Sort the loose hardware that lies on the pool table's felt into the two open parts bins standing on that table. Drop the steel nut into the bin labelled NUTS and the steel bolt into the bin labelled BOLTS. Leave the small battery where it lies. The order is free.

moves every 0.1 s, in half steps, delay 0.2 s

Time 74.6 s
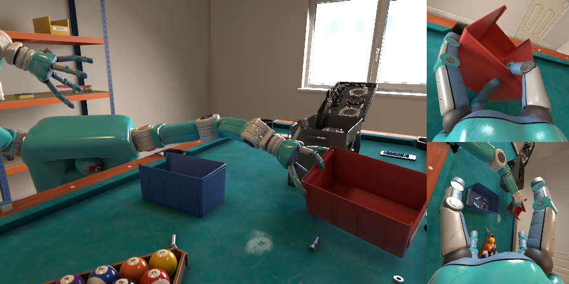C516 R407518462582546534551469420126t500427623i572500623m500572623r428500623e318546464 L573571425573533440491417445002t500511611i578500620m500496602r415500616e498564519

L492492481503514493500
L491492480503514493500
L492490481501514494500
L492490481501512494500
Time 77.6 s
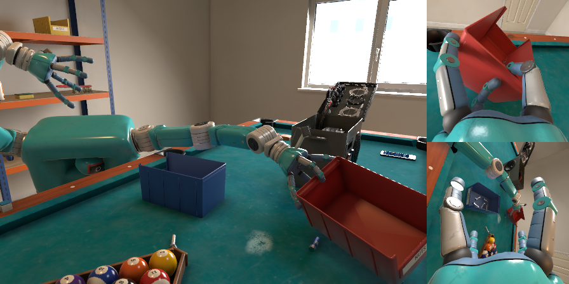C516 R407518462582546534551469420126t500427623i572500623m500572623r428500623e318546464 L571574415562533429474423442001t500511611i577500621m500496602r414500616e493568509

L502492503497490502500
L498490501498488501500
L497490502498486501500
L497492502496486501500
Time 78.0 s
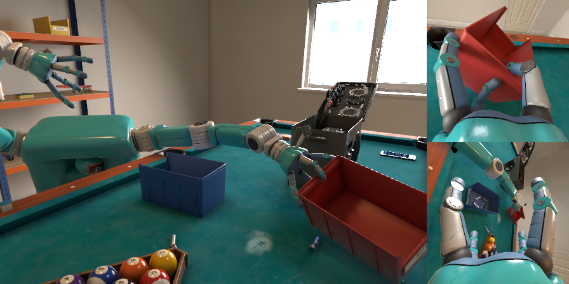C516 R407518462582546534551469420126t500427623i572500623m500572623r428500623e318546464 L571574415566534433480422440001t500511611i577500621m500496602r414500616e491567507

L497494502496484501500
L497494502497484502500
L498492504497482502500t500492494m500502503
L499494506495482503500
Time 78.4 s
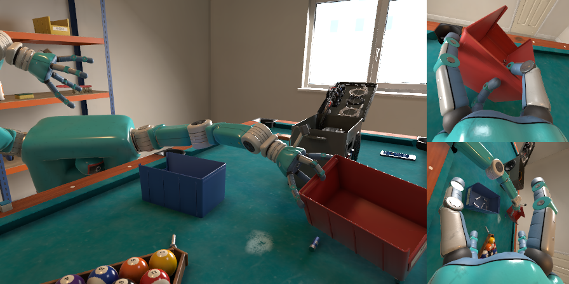C516 R407518462582546534551469420126t500427623i572500623m500572623r428500623e318546464 L571574416572535440487421440001t500511611i577500621m500496602r414500616e490566506

L500496507494482502500
L501496509494484502500
L501494509494486502500
L501492509496486501500
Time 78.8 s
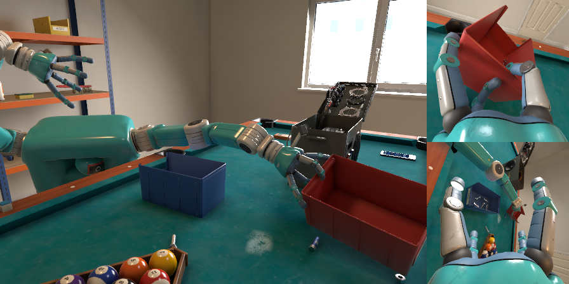C516 R407518462582546534551469420126t500427623i572500623m500572623r428500623e318546464 L571574417578536448498419441000t500511612i577500621m500497601r414500616e488566503

L500492510497488499500
L501492512497490499500
L505492514497492499500
L505492514499492498500
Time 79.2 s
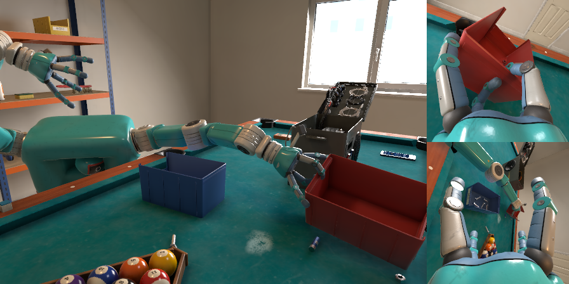C516 R407518462582546534551469420126t500427623i572500623m500572623r428500623e318546464 L571574419582536455505418443000t500511612i577500621m500498601r414500616e487565502

L506492515500494500500
L508490516498494501500
L510488518498494501500
L507488517500496500500
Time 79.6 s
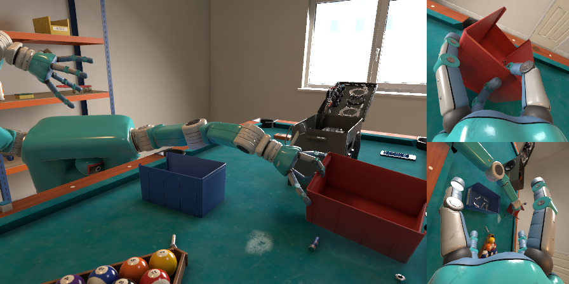C516 R407518462582546534551469420126t500427623i572500623m500572623r428500623e318546464 L572574422583538460509418443000t500511612i577500621m500498601r414500616e487565502

L509486520501496502500
L511486519499496503500
L508486519498496501500
L508488519498494501500
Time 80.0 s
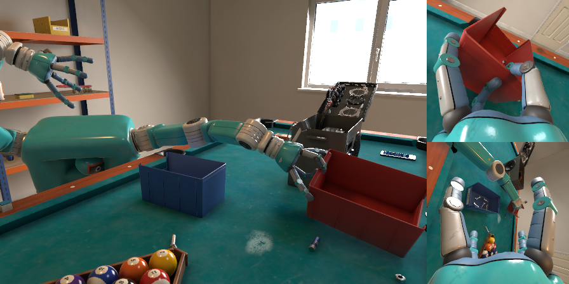C516 R407517462582546534551469420126t500427623i572500623m500572623r428500623e318546464 L575572426584541463514419443000t500511612i577500621m500498601r414500616e487564503

L509488520498494501500
L504488517501496502500
L505488518501494502500
L503486519498494501500
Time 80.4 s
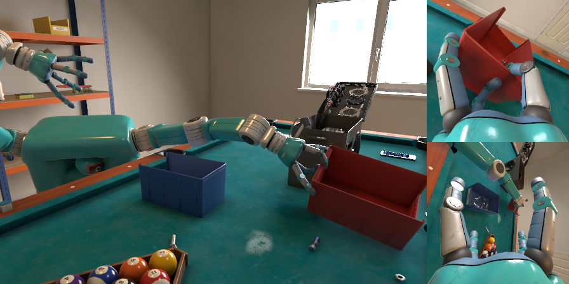C516 R407518462582546534551469420126t500427623i572500623m500572623r428500623e318546464 L576571430584543466518420443000t500510612i577500621m500498601r414500616e488562504

L502486518498494501500
L503486519499494503500
L503488519499494503500
L502488518498494501500
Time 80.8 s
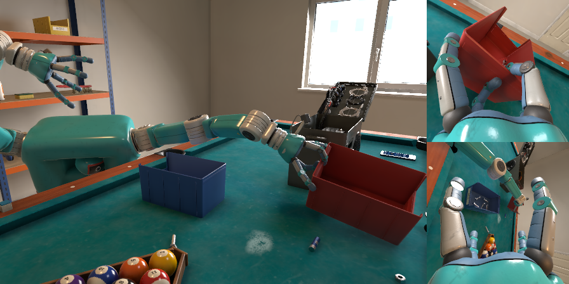C516 R407517462582546534551469420126t500427623i572500623m500572623r428500623e318546464 L577570434584545470523421444000t500510612i577500621m500498601r414500616e488561505

L505486521498494501500
L502488518499494503500
L501488516498494504500
L500488514
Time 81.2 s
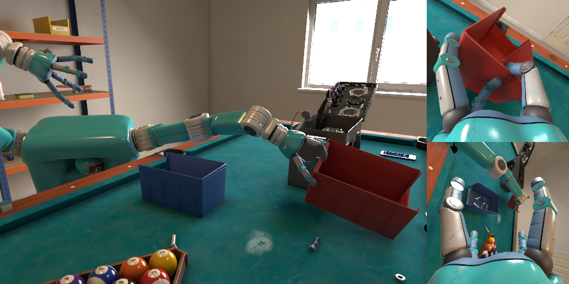C516 R407518462582546534551469420126t500427623i572500623m500572623r428500623e318546464 L578569438584548474528421445000t500510612i577500621m500498601r414500616e489560506

L500488514498496501500
L500490514498494501500
L497490509
L498490508500496500500
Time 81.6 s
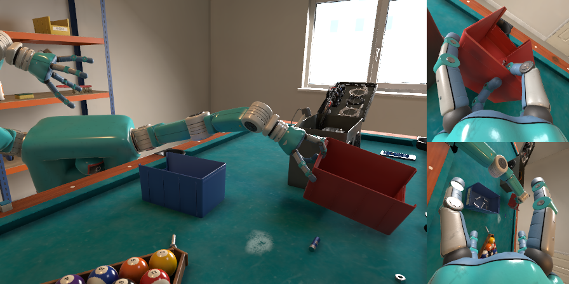C516 R407517462582546534551469420126t500427623i572500623m500572623r428500623e318546464 L578568441583551477533422447000t500510612i577500621m500498601r414500616e489559508

L498492508
L497494502499498498500
L499492503
hold
